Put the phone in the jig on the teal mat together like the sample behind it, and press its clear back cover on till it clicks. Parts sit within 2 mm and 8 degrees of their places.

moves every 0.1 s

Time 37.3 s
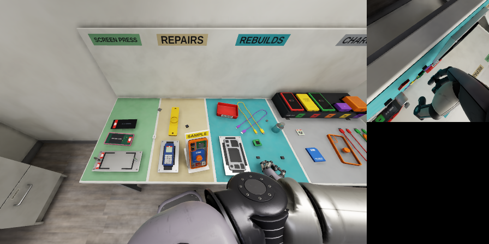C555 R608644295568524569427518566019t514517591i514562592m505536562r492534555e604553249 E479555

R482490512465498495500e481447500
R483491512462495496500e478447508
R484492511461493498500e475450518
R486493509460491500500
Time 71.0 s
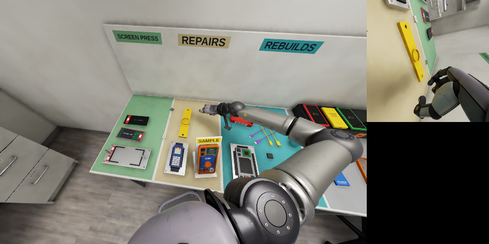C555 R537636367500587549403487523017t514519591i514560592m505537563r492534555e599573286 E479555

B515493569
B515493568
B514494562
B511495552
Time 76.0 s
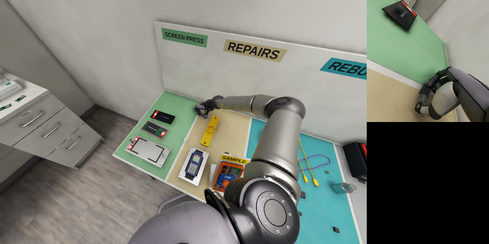C555 R529655380500600500435500576011t514522590i515554591m506537562r492534555e577568312 E479555

Rt501504499i501496499m500500497r500500497
Rm500500497
Rr500500498
Rm500500497r500500498
hold
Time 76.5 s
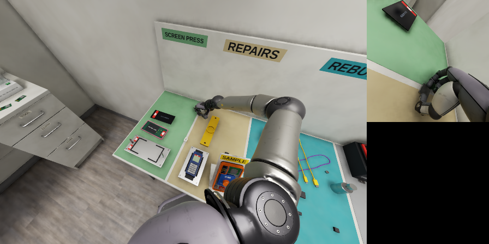C555 R529655380500600500435500576010t515523591i515554591m506537557r492534551e577568312 E479555

R500496499m500500497r500500498
R500490499
R501481497501499500500
R503472493502496500500r500501499
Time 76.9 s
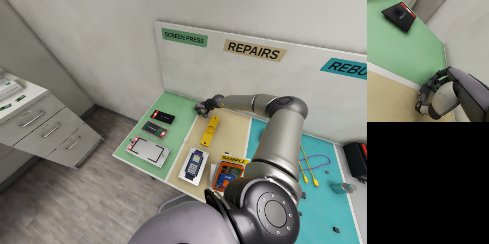C555 R529652380500600500434500575010t515523591i515554592m506537554r492534549e578567311 E479555

R509467485506492500500
R516466475512488499500
R523473464519484498500
R527482455525480496500
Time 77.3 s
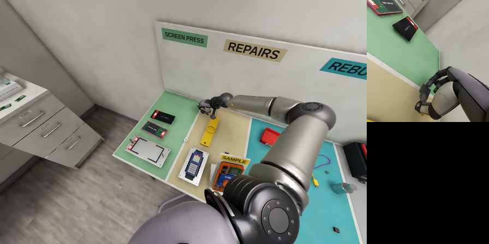C555 R533643375501600509428494569010t515523591i515554592m506537554r492535549e590565300 E479555

R529491448527477493500
R531497445526476489500e538553413
R534499444520474485500e525546415
R537500443510473482500e514533424
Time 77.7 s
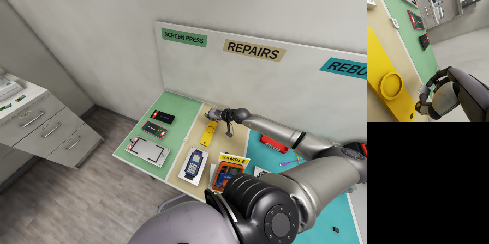C555 R543639359503592539411485544010t515523591i515554592m506537554r492535549e604580272 E479555

R539500442502471480500
R539500442496470478500
R539500443492469478500
R539500443490469478500
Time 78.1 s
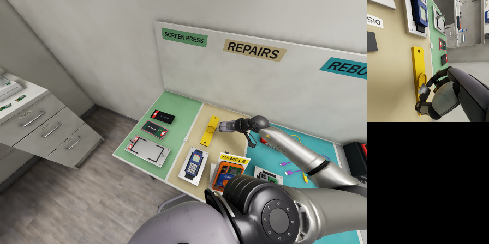C555 R558639337511589544401509507010t515523591i515554592m506537554r492535549e605585252 E479555

R539499444488469478500
R538499444487470478500
R539499444486470478500
R539500444484471479500
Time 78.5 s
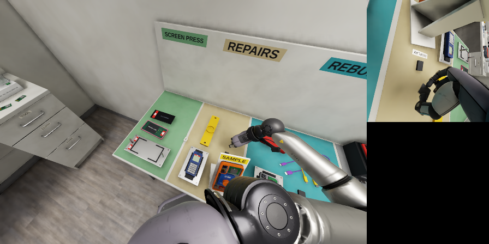C555 R571639318520590538410532470010t515523591i515554592m506537554r492535549e604582242 E479555

R539500444481471483500
R539499446477472489500
R539498448474473497500
R539498450473474505500
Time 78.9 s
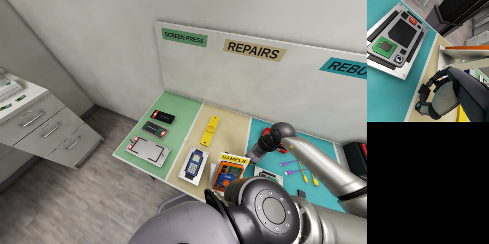C555 R584639299523594524431533435010t515523591i515554592m506537554r492535549e604577236 E479555

R537499453476476511500e500482495
R535501455480479514500e501475497
R531504459485482513500e500468500
R526509464491485509500e499473498
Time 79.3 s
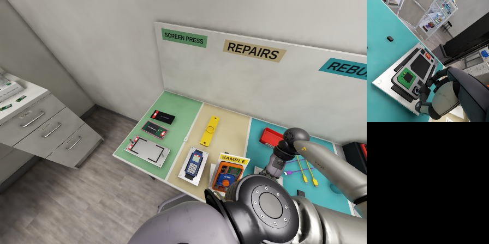C555 R596640283505600504449506414010t515523591i515554592m506537554r492535549e604570234 E479555

R519512474495489505500
R511515484
R505513492
R501509498
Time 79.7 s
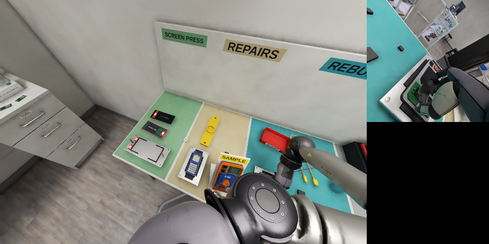C555 R601644276500600500457500410010t515523591i515554592m506537554r492535549e603566234 E479555

R499504500500500500500
hold
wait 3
R499499501
R499499502
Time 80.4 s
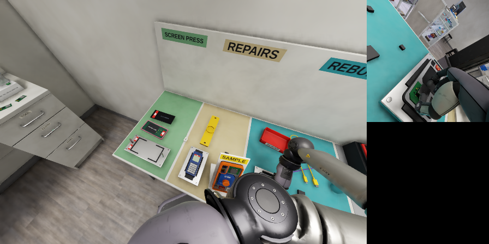C555 R601646275500600500457500410010t515523591i515554592m506537554r492535549e604566234 E479555

hold
hold
hold
hold
R498501501498500496500
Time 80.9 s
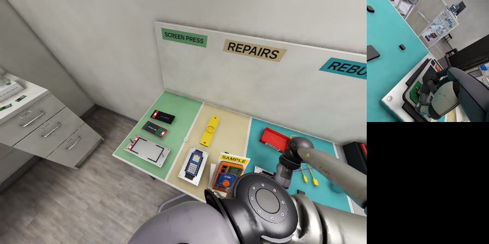C555 R601646276500600500457500410010t515523591i515554592m506537554r492535549e604566235 E479555

R497503501497499491500
R497505501495499488500
R497505502495499488500
R498505501
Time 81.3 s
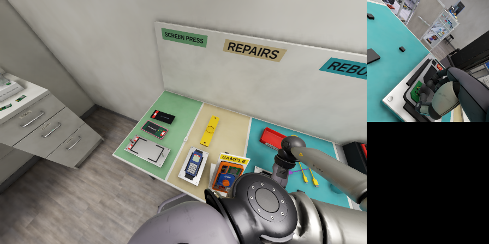C555 R601647276511599495458500409010t515523591i515554592m506537554r492535549e605566238 E479555

R499504500498500495500
R498503500
hold
R498501501
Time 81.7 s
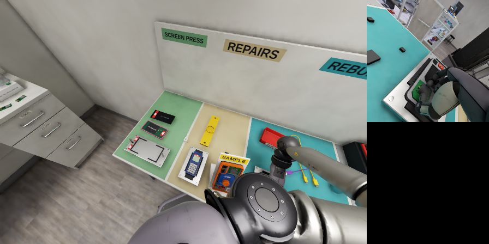C555 R600649276515599494458501409010t515523591i515554592m506537554r492535549e605566240 E479555

R499500502
R500500501
hold
R500500500
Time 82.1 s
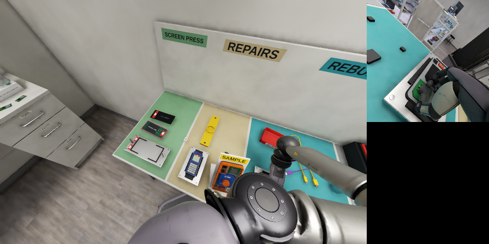C555 R601649276515599494458501409010t515523591i515554592m506537554r492535549e605566240 E479555

R499501500
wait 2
R499500500t499502499
R499499500t500501500i500499500
Rt500499500i500501500
R499498500t500498500i500502500
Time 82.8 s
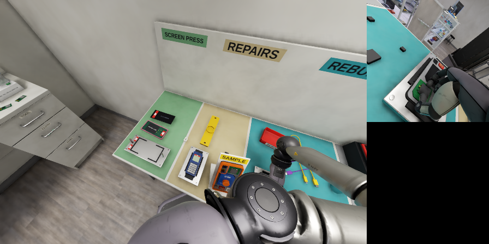C555 R601649276515599494458501409011t515522591i515555592m506537554r492535549e605566240 E479555

R498492500t500496500i500504500
R497485502t499498500i499504500m500500503r500499502
R494480511501500500500m500500505r500499504
R490478522503500499500t499499500i499503500m500500505r500499505
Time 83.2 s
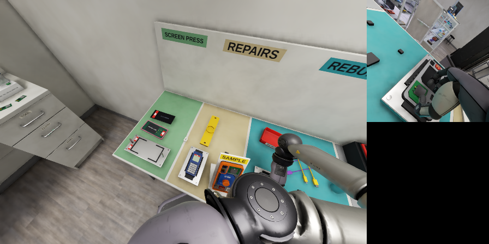C555 R600645277515599494458501409015t514520591i514559592m506537557r492534550e605566239 E479555

R484481535507500496500m500500505r500500504
R479485545511499493500r500500503
R472491553518499491500
R468496559524499491500m500500501
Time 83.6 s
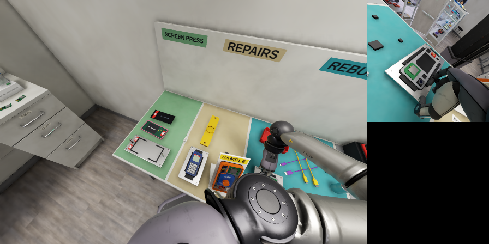C555 R594640291522597505459514410017t514519591i514561592m506537562r492534555e606567245 E479555

R463499563526499494500
R459500565524499499500
R453500564519498504500
R447499561514498508500
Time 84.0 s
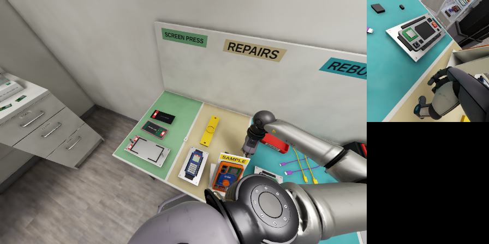C555 R582640313525591532461540417017t514519591i514561592m506537562r492534555e607571257 E479555

R439499554510499510500
R433499547507499512500
R427499536505499513500
R423499527503498513500
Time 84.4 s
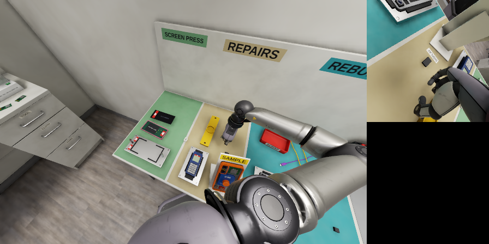C555 R557640332512590541456542421017t514519591i514561592m506537562r492534555e604572275 E479555

R420499517499499513500
R419499510493499512500
R422499504483500510500
R425499501475500506500e452504560
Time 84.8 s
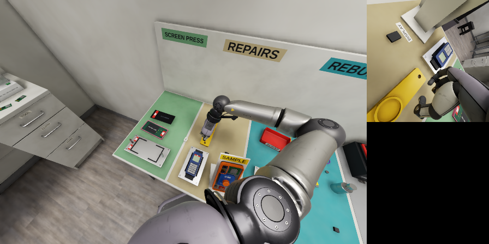C555 R530640336500595531452527417017t514519591i514561592m506537562r492534555e594571294 E479555

R431501499472501502500
R436504497474501500500
R446509495481501499500
R456514495488500499500
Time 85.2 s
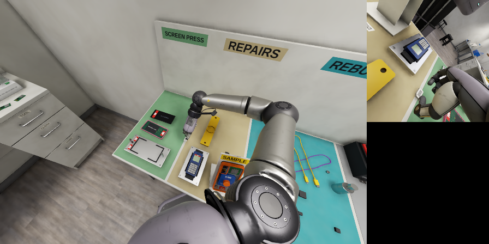C555 R510641334499600504451503413017t514519591i514561592m506537562r492534555e577573312 E479555

R472518495494500499500
R485519497
R494514498
hold
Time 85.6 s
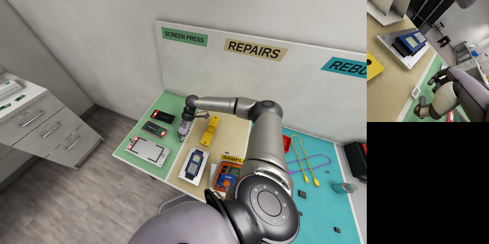C555 R505647333500600500451500413017t514519591i514561592m506537562r492534555e569576316 E479555

hold
hold
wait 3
R500499498
hold
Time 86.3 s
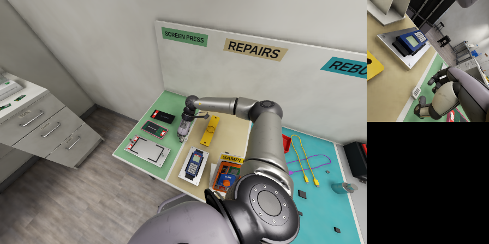C555 R505647333500600500451500413017t514519591i514561592m506537562r492534555e569576316 E479555

hold
R500499499
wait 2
R501505499
R503511498500501500500
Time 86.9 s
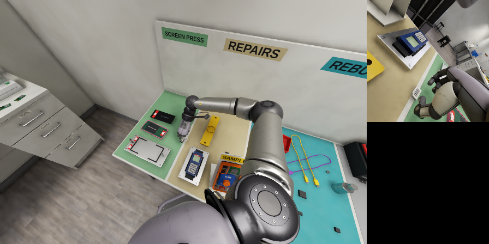C555 R505647333500600500451500413017t514519591i514561592m506537562r492534555e570576316 E479555

R503515498
R502514499
R500510499
R499507499
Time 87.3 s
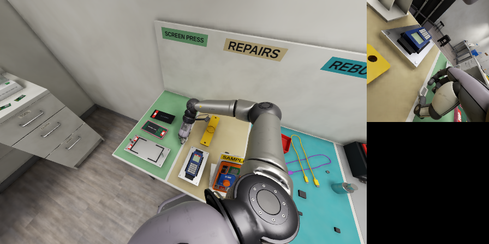C555 R506652333500600500450500413017t514519591i514561592m506537562r492534555e569578316 E479555

R499504499
hold
hold
Rt500504500i500496500
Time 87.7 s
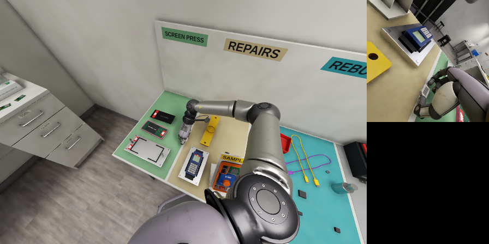C555 R506653333500600500450500413017t514519591i514561592m506537562r492534555e569579316 E479555

Rt500505500i500495500
Ri501495500
Ri501495500
Rt500498499i500499499
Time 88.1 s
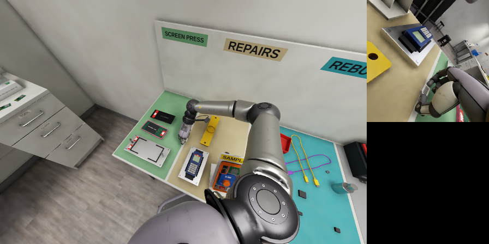C555 R506653333500600500450500413011t514523591i515556592m506537562r492534555e569579316 E479555

Rt500500499i500497499m500500499r500500499
Rt500502498i500497498m500500497r500500497
Rt501504499i501496499
Ri501496499m500500497
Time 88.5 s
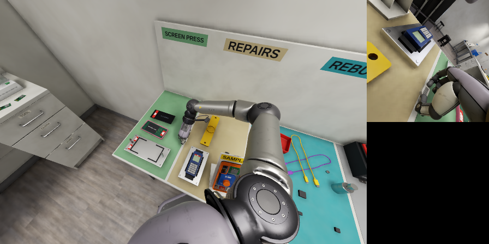C555 R506653333500600500450500413011t514522590i515555591m506537559r492534552e569579316 E479555

Rm500500497r500500498
Rt500503499r500500498
Rm500500497r500500498
hold
R500497499m500500498r500501498
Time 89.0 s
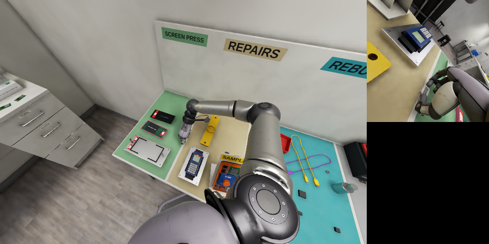C555 R506653333500600500450500413011t515523590i515555592m506537556r492534550e569579316 E479555

R500492499
R499484501502500500500
R497476503505500502500
R495471509510500504500
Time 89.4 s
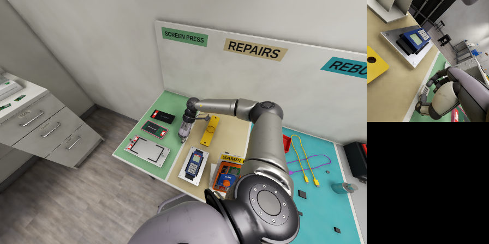C555 R506650333500600501450501413010t515523591i515555592m506537555r492535549e570576315 E479555

R492470517517500507500e515488492
R490473525523500509500e514492492
R488480531526500510500e512493493
R487485532525500510500e508496495
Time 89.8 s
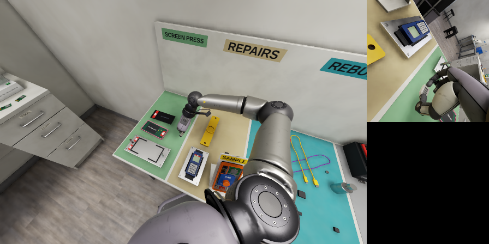C555 R502641342491596525449517415010t515523591i515555592m506537555r492535549e575574313 E479555

R487487530521500509500
R490489523516500507500
R494492513
R497496505
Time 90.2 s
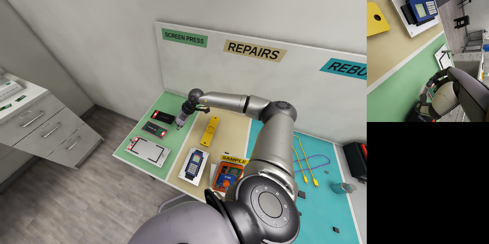C555 R499637350483589543448529420010t515523591i515555592m506537555r492535549e576573312 E479555

hold
hold
hold
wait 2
B496497497
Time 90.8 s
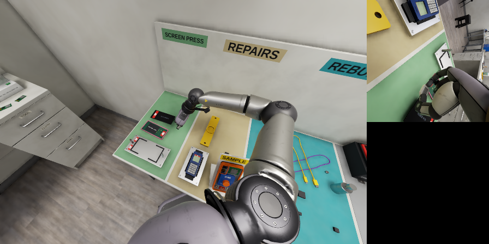C555 R499637351483588545447530420010t515523591i515555592m506537555r492535549e576573312 E479555

B488491491
B479485484
B471479477
B464473471
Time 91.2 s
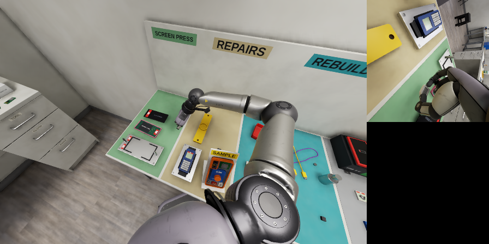C555 R499637351483588544447530420010t515523591i515555592m506537555r492535549e577573312 E479555

B458469467
B453466464
B449464460
B447462458
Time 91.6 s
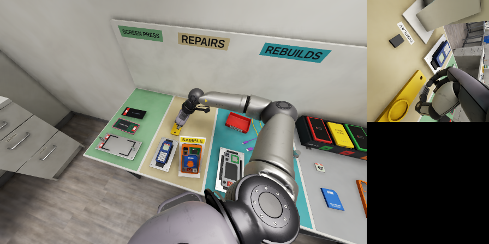C555 R499637351483588544447530420010t515523591i515555592m506537555r492535549e576573312 E479555

B446461457
B445461457
B447462458
B450464461
